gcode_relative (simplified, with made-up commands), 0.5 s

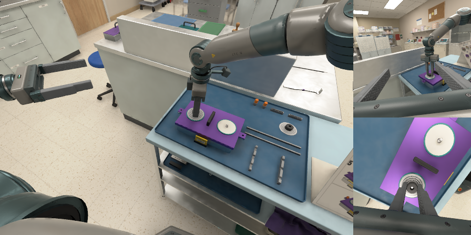R 612 106 85, 0 0 -100, -98 -18 0, 29. L 448 437 306, 72 -69 -7, -69 -72 4, 128. Base. Camera 128 29 600, 62 21 -76, 32 -95 0

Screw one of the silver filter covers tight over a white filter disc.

T1 G91 G1 X-0.8 Y0.3 Z-0.7 A0.0 B0.0 C-4.0 S39.9
